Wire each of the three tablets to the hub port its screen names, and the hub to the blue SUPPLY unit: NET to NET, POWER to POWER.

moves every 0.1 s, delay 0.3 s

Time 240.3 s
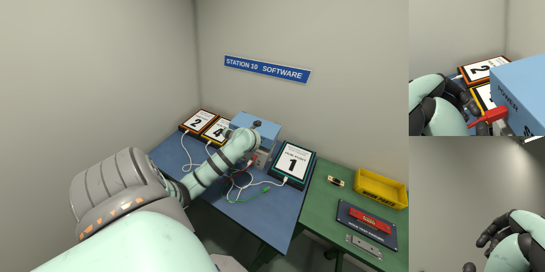C543 R627603253544553572586452483014t514521591i514558591m505536563e585603152 L528626386536579550581500441002t515472591i516452592m506464562e474622315 E555542

L502498502t500498498
L503498503t501492495i501509495m500500498
L504498504t502487492i502514491m500500497
L505498506t502485491i502515490
Lm500500497
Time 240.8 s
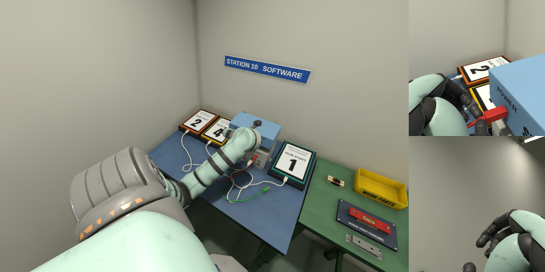C543 R627603253544553572586452483014t514521591i514558591m505536563e585603153 L529626387536579550581500442000t514470591i516455592m506464562e475622316 E555542

hold
Li503514491m500500497
hold
L504499504m500500498
L502499502t503491495i502508495m500500501
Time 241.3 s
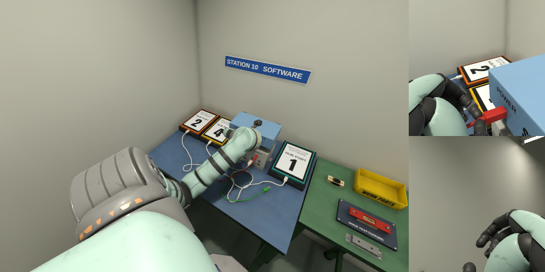C543 R627603253544553572586452483014t514521591i514558591m505536563e586603153 L529626388536578550581500442000t514470590i516456591m506464557e476622316 E555542

L501499499t501501499i499495499
L500499499t500509501i498487500m500500506
Lt500511501i498486501
Li498488501
L498497497t500504500i499496500
L494494490t500501500
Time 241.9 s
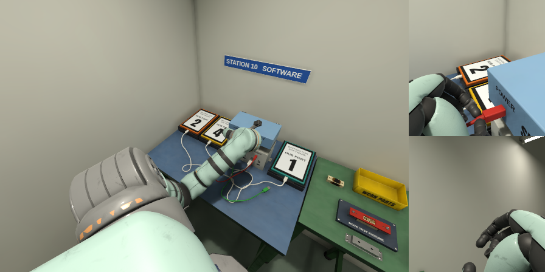C543 R627603253544553572586452483014t514521591i514558591m505536563e584603152 L529626387536579550581500442005t514474590i515448591m506464560e474622315 E555542

L489490482500501500500i500501500e490504494
L488489472500504500500e485506488
L491492463501506499500e484508480
L499499457501508499500e485508475
L509509455500509500500e488507474
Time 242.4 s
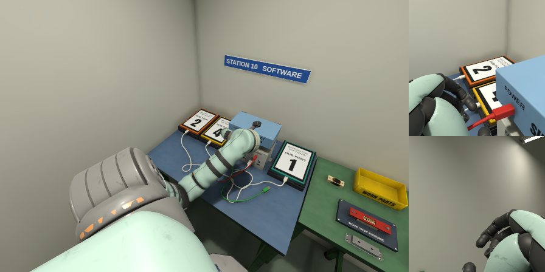C543 R626603253544553572586452483014t514521591i514558591m505536563e584603152 L526623381537579550580500440015t514480591i514442591m506464562e470624311 E555542

L518518458500510500500
L524524464501510499500
L528529470501510499500
L529532474500510499500
L529534477500510499500
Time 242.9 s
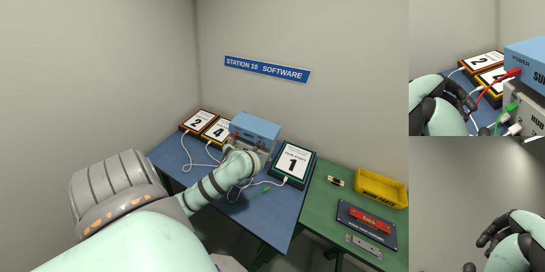C543 R627603253544553572586452483014t514521591i514558591m505536563e585603153 L529627360544578545571500429015t514480591i514442591m506464562e464627301 E555542

L529534480500510499500
L526534484500510498500
L523532488500509498500
L517526492500506499500
L511520495500504500500
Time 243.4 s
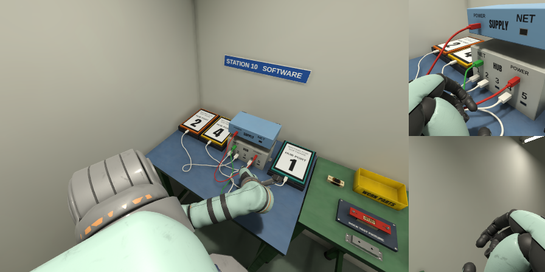C543 R627603253544553572586452483014t514521591i514558591m505536563e585603152 L547647345554576537555501417015t514480591i514442591m506464562e465628298 E555542

L506511497
hold
hold
hold
hold
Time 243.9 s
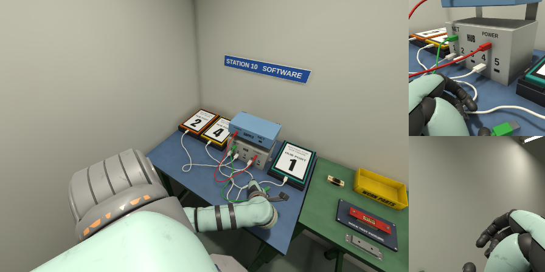C543 R627603253544553572586452483014t514521591i514558591m505536563e585603152 L555658342557575532548501412015t514480591i514442591m506464562e467628299 E555542

hold
hold
L499499501
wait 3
L505502503
L511506506
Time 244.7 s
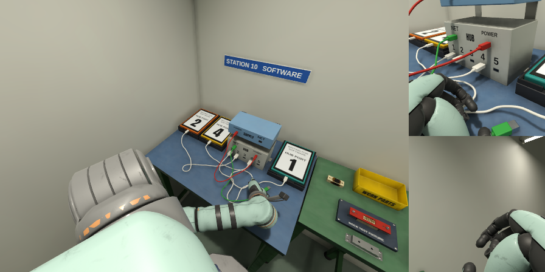C543 R627603253544553572586452483014t514521591i514558591m505536563e585603152 L555659342557575532548501412015t514480591i514442591m506464562e467628299 E555542

L512510507
L510511506
L506510503
L502508501
L500506500
